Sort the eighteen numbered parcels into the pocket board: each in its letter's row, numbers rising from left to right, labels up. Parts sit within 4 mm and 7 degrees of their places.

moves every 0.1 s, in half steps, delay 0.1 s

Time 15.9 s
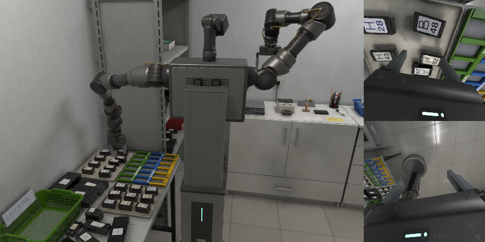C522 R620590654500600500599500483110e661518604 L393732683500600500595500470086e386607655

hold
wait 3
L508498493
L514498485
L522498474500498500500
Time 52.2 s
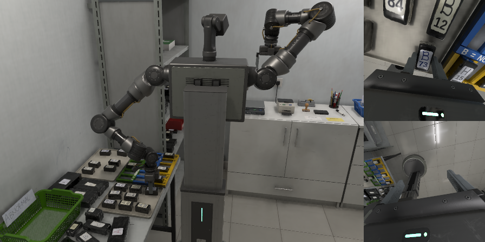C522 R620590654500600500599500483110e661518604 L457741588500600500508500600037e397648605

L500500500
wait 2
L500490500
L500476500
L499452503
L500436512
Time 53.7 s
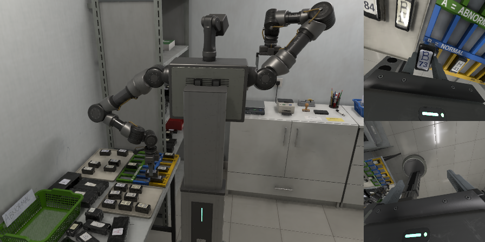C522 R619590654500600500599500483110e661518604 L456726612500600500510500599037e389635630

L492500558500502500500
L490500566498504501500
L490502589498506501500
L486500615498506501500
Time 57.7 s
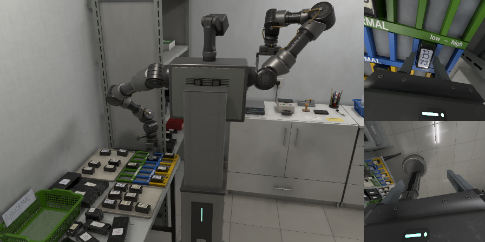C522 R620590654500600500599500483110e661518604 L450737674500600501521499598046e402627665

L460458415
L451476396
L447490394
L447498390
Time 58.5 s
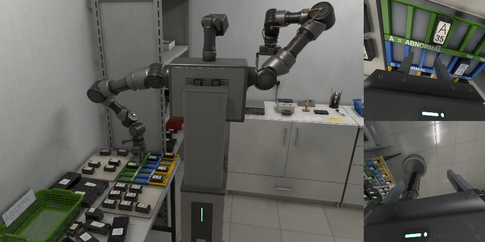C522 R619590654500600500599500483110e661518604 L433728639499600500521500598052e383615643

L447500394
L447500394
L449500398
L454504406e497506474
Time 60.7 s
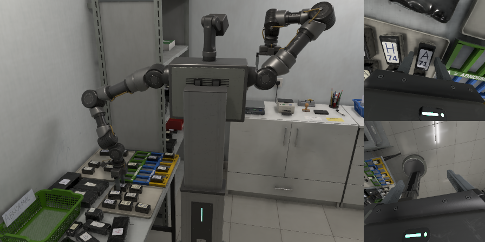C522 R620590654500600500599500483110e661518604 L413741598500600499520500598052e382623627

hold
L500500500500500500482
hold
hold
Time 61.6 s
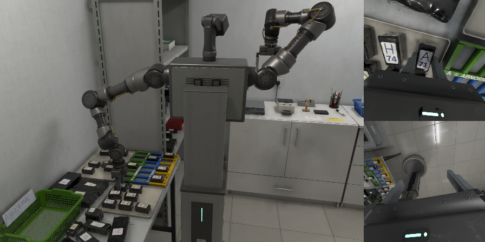C522 R620590654500600500599500483110e661518604 L413741598500600499520500598037e382623627

L499454503
L503438512
L507436540
L512444572
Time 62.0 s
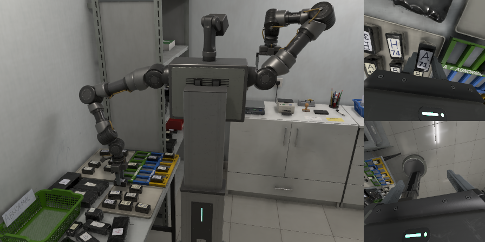C522 R619590654500600500599500483110e661518604 L413732599500600499520501598037e380616627

L517466601
L519482616
L521494624
L521496624
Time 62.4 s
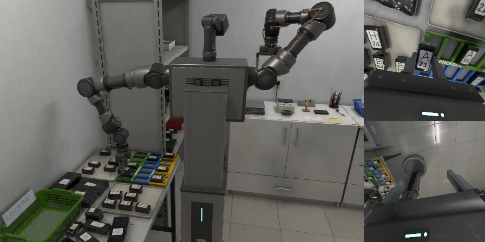C522 R620590654500600500599500483110e661518604 L417726622500600500520500598037e377604631

L520500622500502500500
L519500621
L520500622e520520553
L520500622
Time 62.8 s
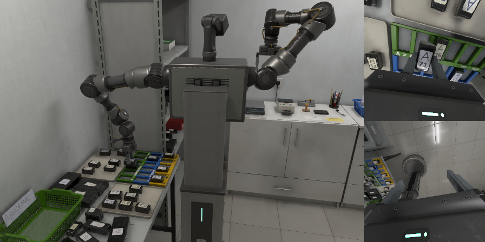C522 R620590654500600500599500483110e661518604 L421725646501600500521500598037e380607639

L522500626
L522500621
L522500621
L522500621
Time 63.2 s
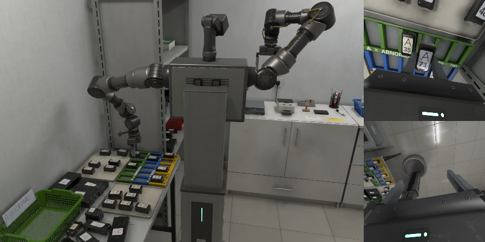C522 R620590654500600500599500483110e661518604 L426725670501600500521500598037e386612651

L520502613501500502500
L518506603
L513512578
L510514557e529512538
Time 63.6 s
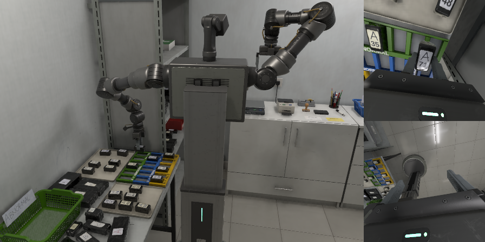C522 R620590654500600500599500483110e661518604 L430727690500600500521500598037e393616661

L504514530
L503510512
L500506500
hold
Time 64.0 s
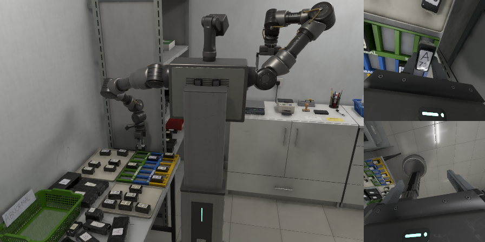C522 R620590654500600500599500483110e661518604 L430729694500600500521500598037e396618665

hold
L500500500
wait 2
L500514500
L500530500
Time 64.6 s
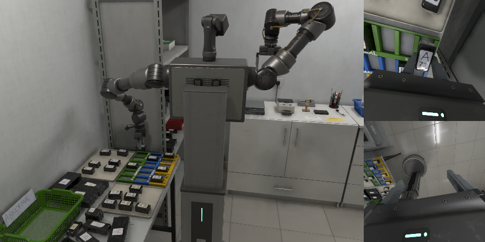C522 R620590654500600500599500483110e661518604 L430729694500600500521500598037e396618664

L500540500
L500540500
L500536500
L497530499
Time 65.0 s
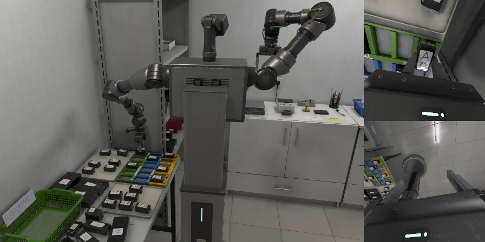C522 R620590654500600500599500483110e661518604 L430737695500600500521500598037e399623665

L500520500
L500512500500500500509
L500506500
hold
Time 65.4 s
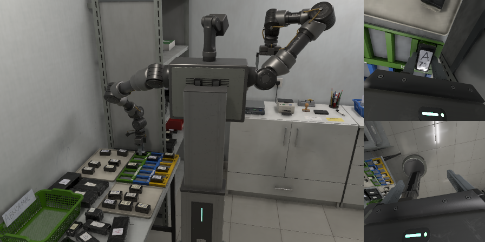C522 R620590654500600500599500483110e661518604 L430740695500600500521500598037e400625666

hold
hold
hold
L500488500
L496474500
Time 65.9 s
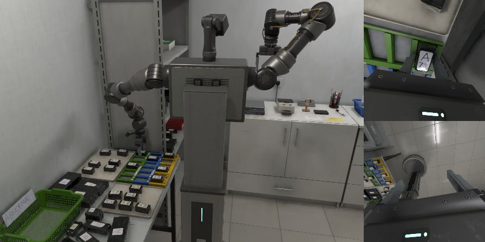C522 R620590654500600500599500483110e661518604 L430741695500600500521500598046e400625666

L477454504500502500500
L453444507500502500506
L421448511500506500500
L397464514500508500500
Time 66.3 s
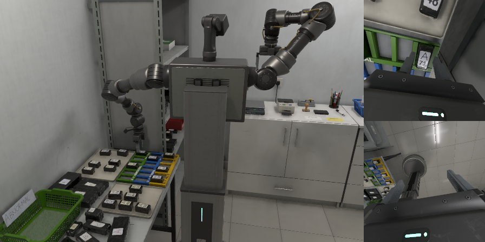C522 R620590654500600500599500483110e661518604 L424732695500600500522500598052e394617662

L385484516500510500500
L391500515500510500500
L415512513500510500500
L441518509500508500500
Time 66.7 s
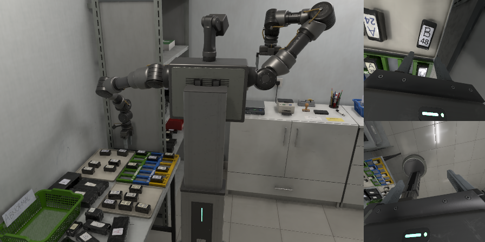C522 R619590654500600500599500483110e661518604 L403729699500600500528500596052e391614659

L470516504500506500500
L487512501
L498506501
hold
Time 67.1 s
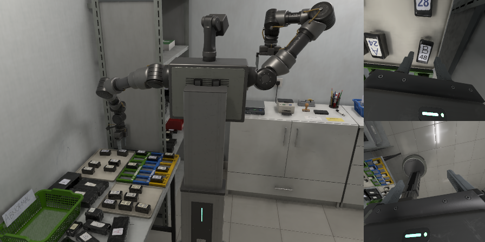C522 R620590654500600500599500483110e661518604 L397732700500600500532500595052e392615659

hold
hold
hold
L502514499
L503528498e513514511
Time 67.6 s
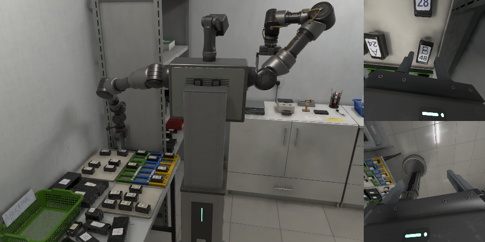C522 R620590654500600500599500483110e661518604 L397733700500600500532500595052e392616660

L503540498
L501536502
L500530500
L500520500501500502482
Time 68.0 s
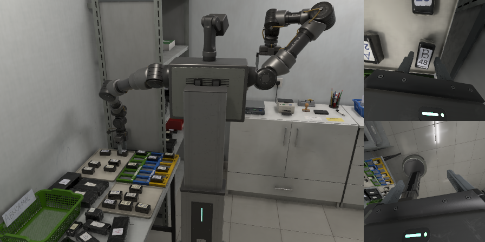C522 R620590654500600500599500483110e661518604 L398739699500600500532500595052e395620662

L499512498
hold
L500500500
hold
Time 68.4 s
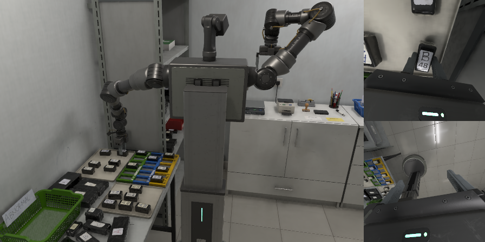C522 R620590654500600500599500483110e661518604 L397741699500600500532500595037e396622662

hold
L500500500
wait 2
L500490500
L500478500
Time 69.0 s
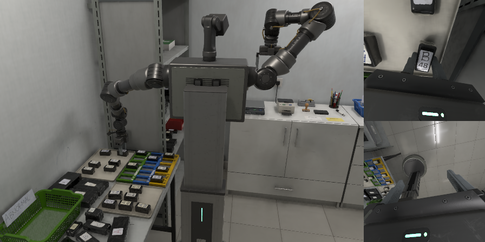C522 R620590654500600500599500483110e661518604 L398741699500600500532500595037e396622662

L500458500
L506444494
L522438482
L544444468
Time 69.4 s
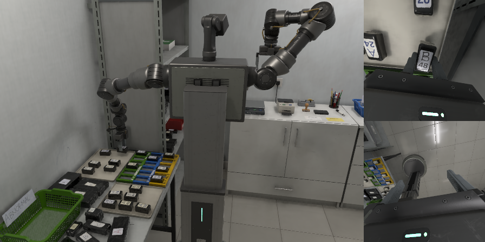C522 R619590654500600500599500483110e661518604 L398733699500600500532500595037e393617660

L566460450499498498500
L582474438499496498500
L590488431500494500500
L591496433500494500500
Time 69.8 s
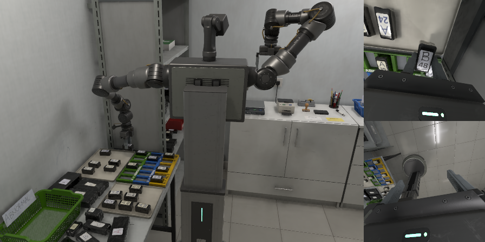C522 R620590654500600500599500483110e661518604 L411726689500600500530500595037e387611655

L591500430499494498500e505510504
L591500430499494498500
L593500429
L591502430500494500500
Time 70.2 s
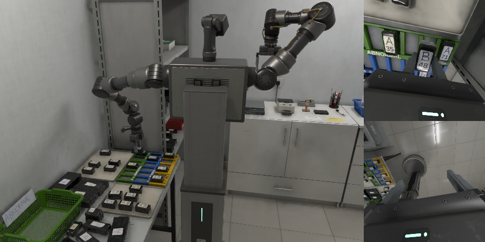C522 R620590654500600500599500483110e661518604 L431725673500600500526500597037e388614655

L582504438
L571508447499494498500
L552512463
L535514473499496498500
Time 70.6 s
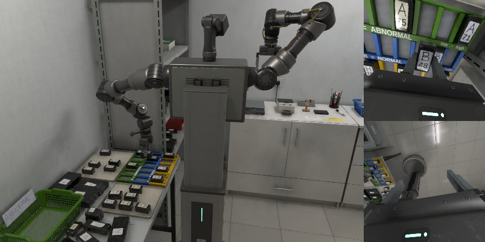C522 R620590654500600500599500483110e661518604 L445727663500600500522500597037e393621658

L519512484
L506510494
hold
hold
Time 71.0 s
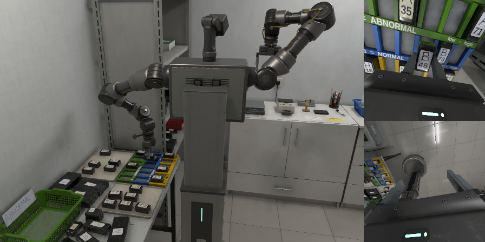C522 R620590654500600500599500483110e661518604 L448729661501600500521500598037e394624658

hold
hold
L502500499
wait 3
L500516500
L500530500499500503500
L500540500
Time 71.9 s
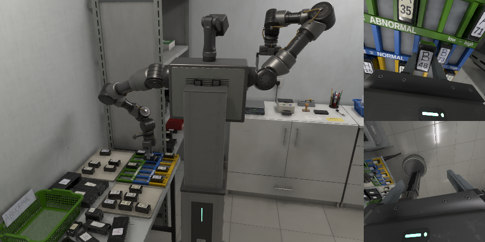C522 R620590654500600500599500483110e661518604 L448730661501600500521500598037e395624658

L501540502
L500536500
L500530500
L500520500
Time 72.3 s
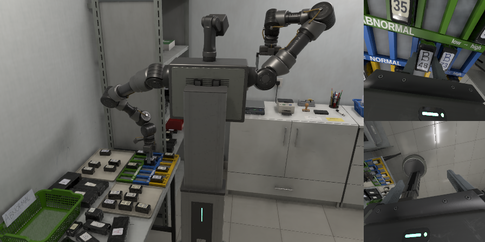C522 R620590654500600500599500483110e661518604 L448738661500600500521500598037e397629659

L502512499502500499509
hold
hold
hold
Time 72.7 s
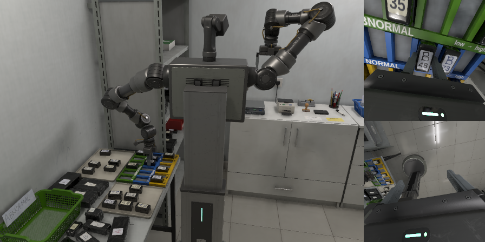C522 R620590654500600500599500483110e661518604 L448741661500600500521500598046e398631658

hold
hold
L500492500
L499478498e494484506
L494460485
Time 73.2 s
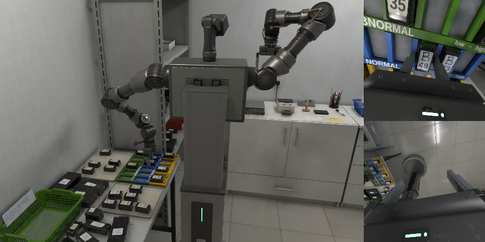C522 R620590654500600500599500483110e661518604 L448740661500600500521500598046e397629658

L485448467500500500506
L473448437
L464458414
L457476398
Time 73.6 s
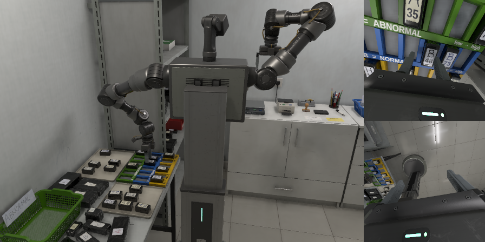C522 R620590654500600500599500483110e661518604 L444730653500600500521500598052e390622652

L454490393
L454498390
L453500388
L453500391
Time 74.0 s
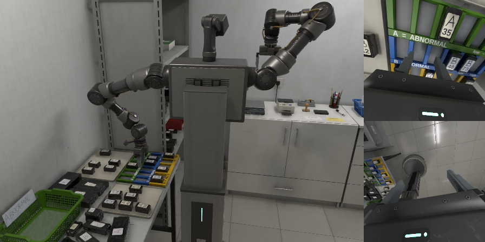C522 R619590654500600500599500483110e661518604 L437728635500600500521500598052e384618641

L453500391
L454500393
L453498395500502500500e493500465
L452500394
